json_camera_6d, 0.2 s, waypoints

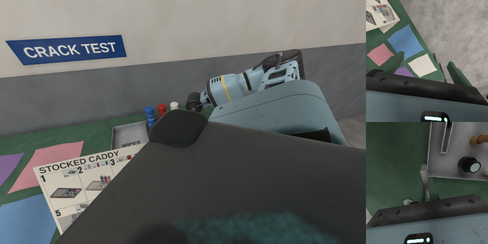R 48 75 714, -1 74 67, -59 -54 60, 10. L -575 201 47, 0 75 66, -46 59 -67, 110. Base. Head -63 41. Camera 646, 0 -75 -66
{"right": {"position": [0.048, 0.075, 0.714], "rotation": [-0.810, 0.387, -0.441, -0.587, -0.543, 0.600], "gripper": 0.010}, "left": {"position": [-0.575, 0.201, 0.047], "rotation": [0.890, 0.299, -0.343, -0.455, 0.586, -0.670], "gripper": 0.110}, "base": [0.000, 0.000, 0.000], "head": [-1.099, 0.722]}

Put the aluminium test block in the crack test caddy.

{"right": {"position": [0.015, 0.068, 0.723], "rotation": [-0.887, 0.304, -0.347, -0.462, -0.594, 0.659], "gripper": 0.000}, "left": {"position": [-0.575, 0.202, 0.048], "rotation": [0.891, 0.301, -0.341, -0.455, 0.589, -0.668], "gripper": 0.110}, "base": [0.000, 0.000, 0.000], "head": [-1.097, 0.723]}
